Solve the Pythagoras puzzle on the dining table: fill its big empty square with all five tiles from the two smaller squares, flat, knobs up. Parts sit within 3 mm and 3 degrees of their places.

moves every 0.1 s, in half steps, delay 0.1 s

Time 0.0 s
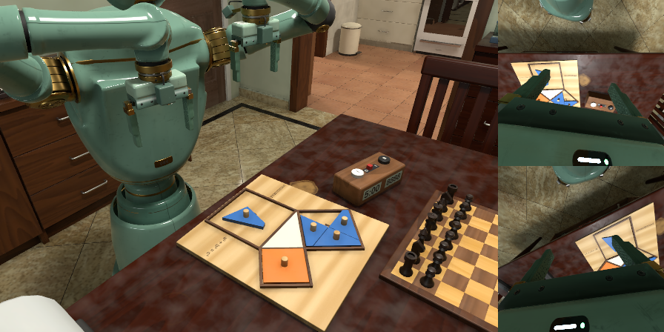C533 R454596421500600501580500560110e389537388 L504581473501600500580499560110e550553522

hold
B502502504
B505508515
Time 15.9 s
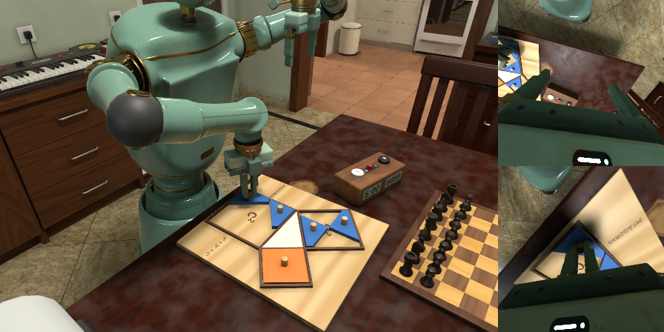C533 R498647434500600500593500536012e453568383 L536581504501600500562499579110e568553563

hold
R500500504500500500517
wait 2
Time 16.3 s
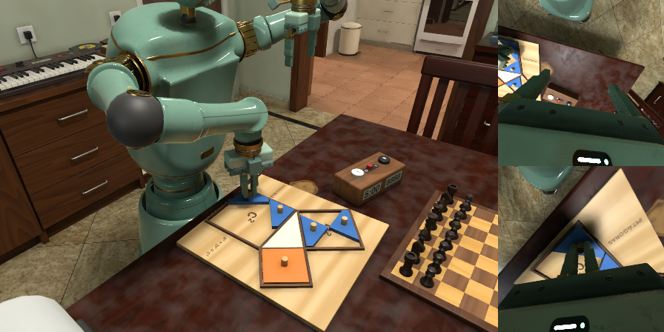C533 R498647434500600500593500536029e453568383 L536581504501600500562499579110e568553563

hold
R500492500500500500516
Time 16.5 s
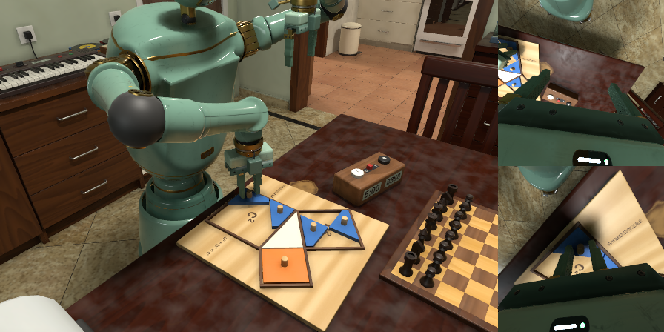C533 R498647435500600500593500536029e453568383 L536581504501600500562499579110e568553563

R500482500
R509470495
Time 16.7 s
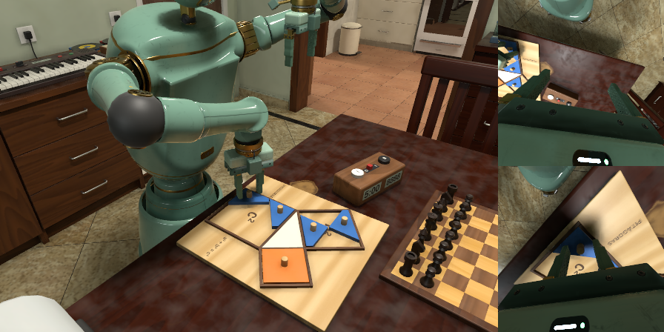C533 R498645435500600500593500536045e453567384 L536581504501600500562499579110e568553563

R526458487
R550462474500496500500
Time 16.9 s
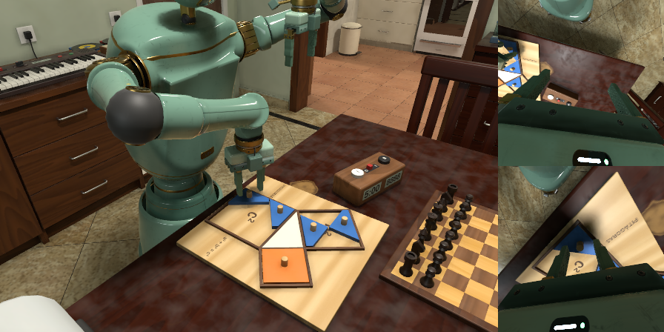C533 R500642434500600500593500536045e453564384 L536581504501600500562499579110e568553563

R573480463500494500500
R588492456500492500500
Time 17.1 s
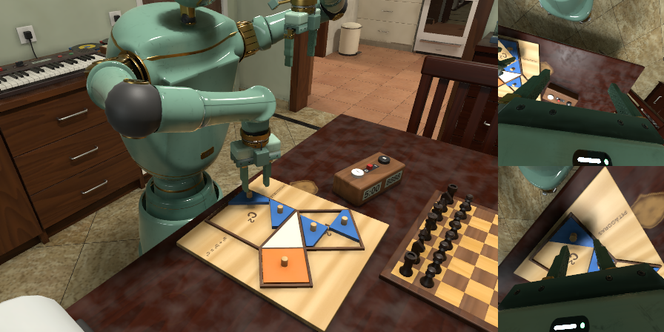C533 R506638430500600500593500538045e455563385 L535581504501600500562499579110e568553563

R590498455500492498500
R590500455500492498500
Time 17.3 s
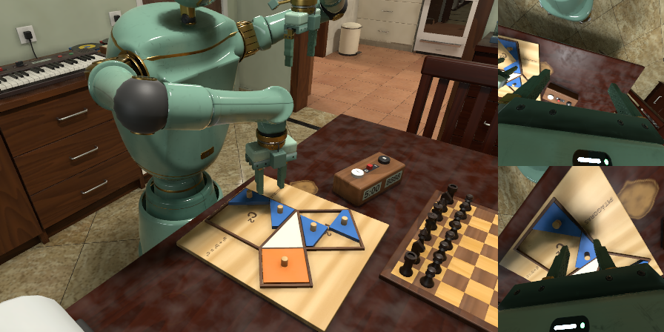C533 R516638425499600500591500541045e459563388 L536581504501600500562499579110e568553563

R590500455500490500500
R592500455498490500500
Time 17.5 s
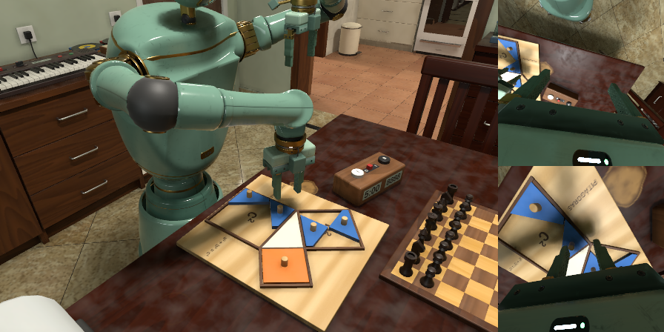C533 R526638420500600501590500543045e465564391 L536581504501600500562499579110e568553563

R592500453498490498500
R586504456498492498500
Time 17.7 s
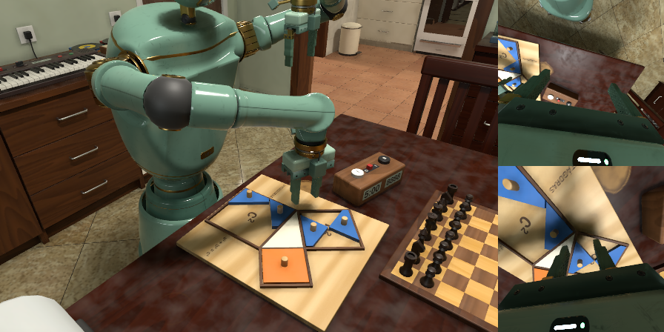C533 R536638415499600500588501547045e471565396 L536581504501600500562499579110e568553563

R577508461498492498500
R562510469498494498500
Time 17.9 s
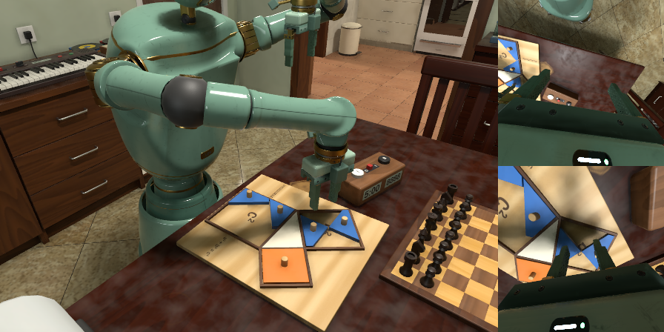C533 R545639410499600500587501550045e477568401 L536581504501600500562499579110e568553563

R541510481
R520508488498498498500
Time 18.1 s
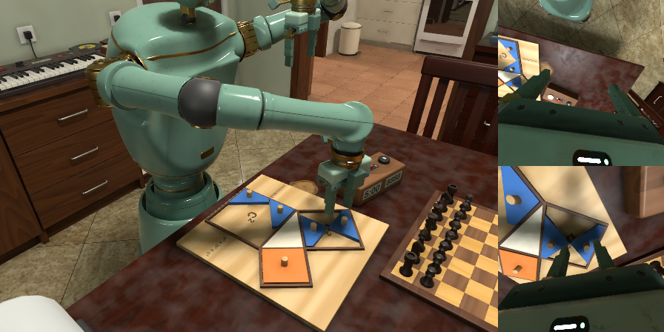C533 R551640407499600500586500551045e481570405 L536581504501600500562499579110e568553563

hold
hold
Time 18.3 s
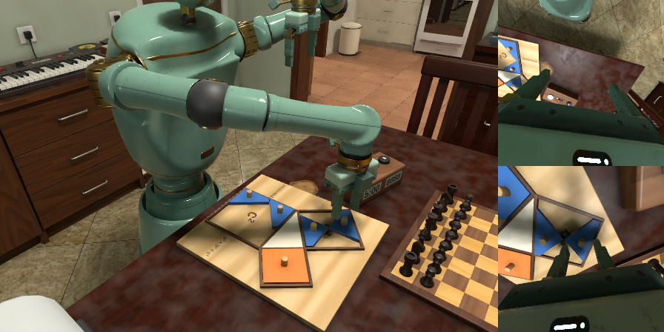C533 R553640406500600500585500552045e482571406 L536581504501600500562499579110e568553563

hold
R500512502500500500488
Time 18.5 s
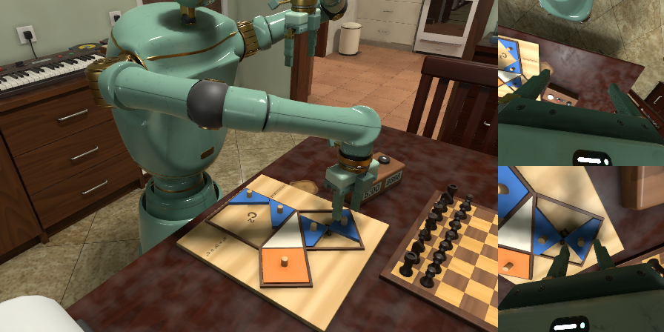C533 R553641406500600500586500552045e481571406 L536581504501600500562499579110e568553563

R500524502
R498530502
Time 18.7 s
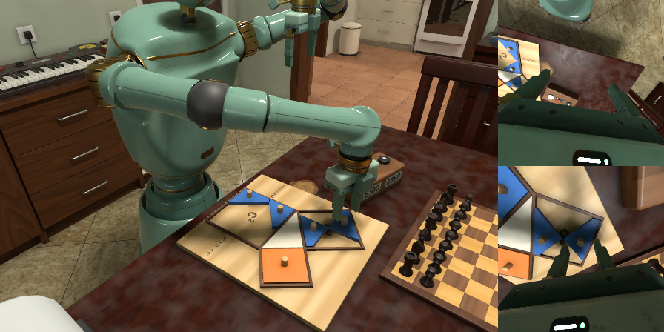C533 R553642407500600500585500552033e482573406 L536581504501600500562499579110e568553563

R498526500
R498514500
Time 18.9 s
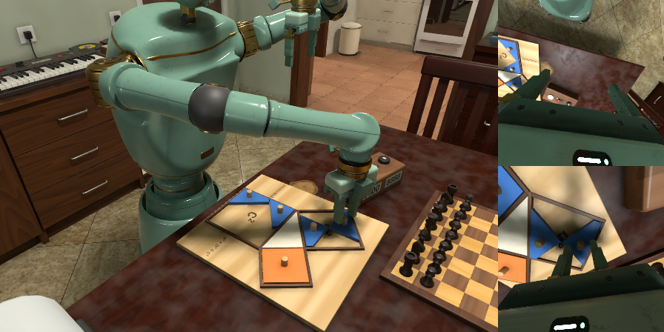C533 R553646407500600500585500552033e482575406 L536581504501600500562499579110e568553563

R500502502
hold
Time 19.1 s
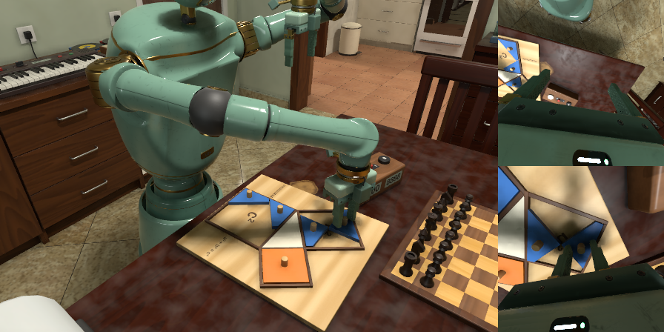C533 R553647406500600500585500552033e482575406 L536581504501600500562499579110e568553563

R500498500500500500467
hold
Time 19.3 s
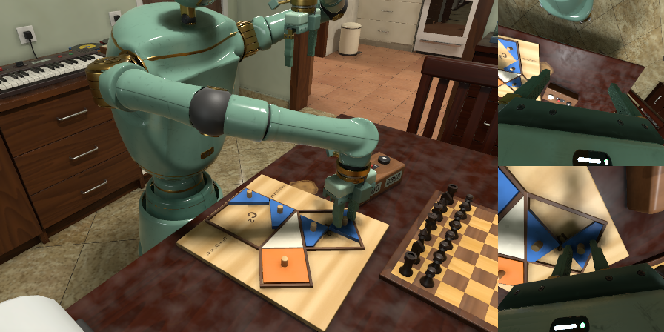C533 R553647407500600500585500552033e482575406 L536581504501600500562499579110e568553563

hold
hold
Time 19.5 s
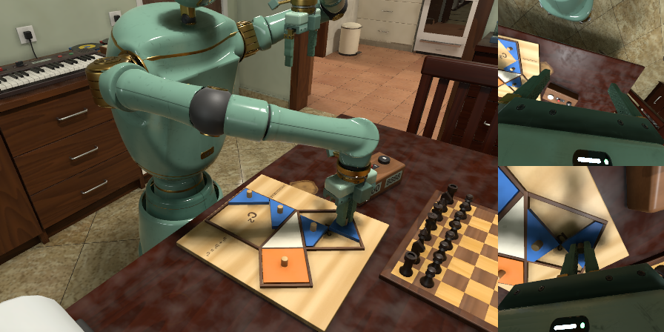C533 R553647406500600500585500552012e482575406 L536581504501600500562499579110e568553563

hold
R498490502
R498480502
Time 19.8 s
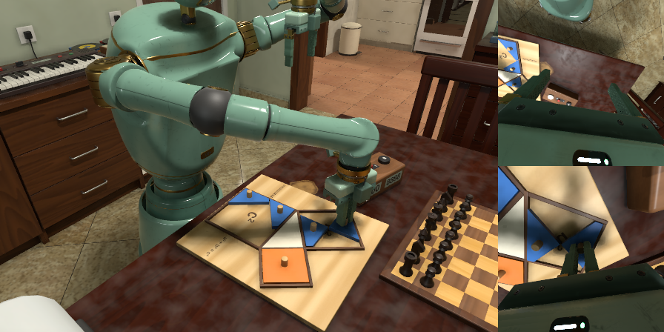C533 R553646407500600500585500552012e482574406 L536581504501600500562499579110e568553563

R496464502
R486452502
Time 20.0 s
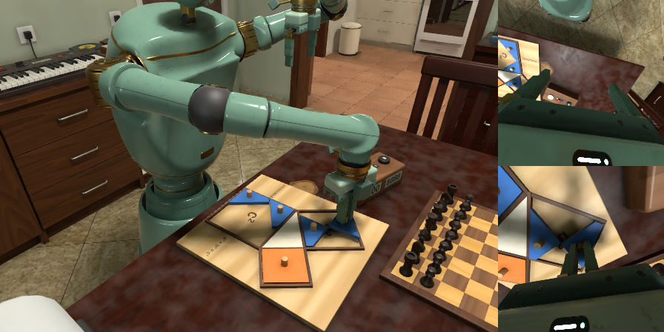C533 R552643407500600500585500552012e481572406 L536581504500600500562499579110e568553563

R453454506
R418466510
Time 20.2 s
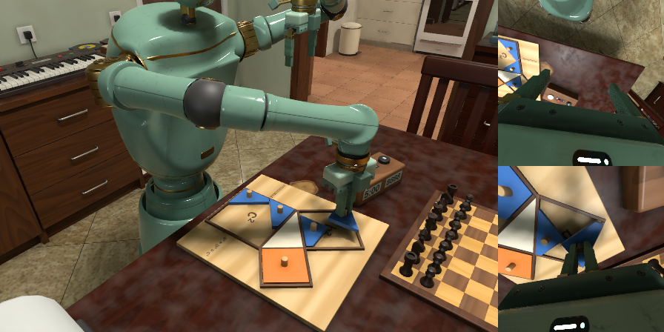C533 R548638407500600500585500552012e477568401 L536581504500600500562500579110e568553563

R396480512
R389492515
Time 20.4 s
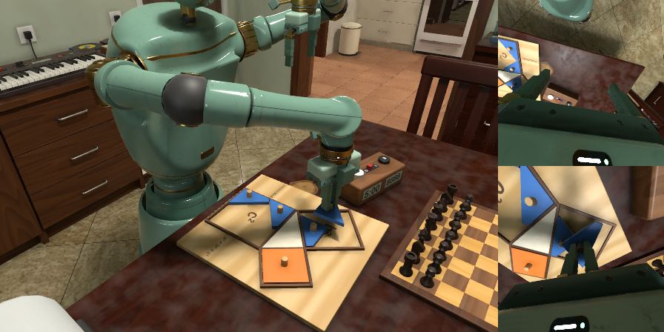C533 R537635408501600500585499552012e468563394 L536581504500600500562499579110e568553563

R387498515
R387500515
